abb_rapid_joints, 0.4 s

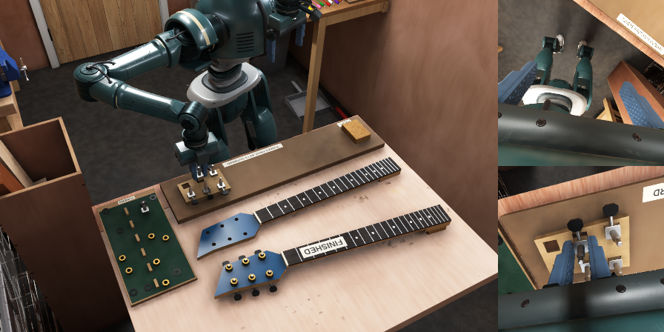R joints 72 97 -75 123 -90 86 44, 313 -427 1022, 1 0 -100, 31 95 0, 19. L joints 117 5 -75 100 -60 101 -79, 284 -52 1245, 0 0 -100, 0 -100 0, 110. Torso joints 463. Base. Camera 1083 -1002 2036, -49 49 -72, 71 71 0
T_ROB_R: MoveAbsJ [71.6,97.2,-74.6,122.7,-89.9,86.1,43.8], vmax, fine, tool0;
T_ROB_R: g_MoveTo 19.0;
T_ROB_L: MoveAbsJ [117.1,5.3,-74.7,99.7,-59.8,101.2,-78.7], vmax, fine, tool0;
T_ROB_L: g_MoveTo 110.0;
Set_torso [463.0];
Set_base [0.0,0.0,0.0];

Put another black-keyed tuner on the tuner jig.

T_ROB_R: MoveAbsJ [71.0,96.6,-75.0,122.2,-90.3,86.1,44.4], vmax, fine, tool0;
T_ROB_R: g_MoveTo 13.1;
Set_base [-0.1,0.1,0.0];
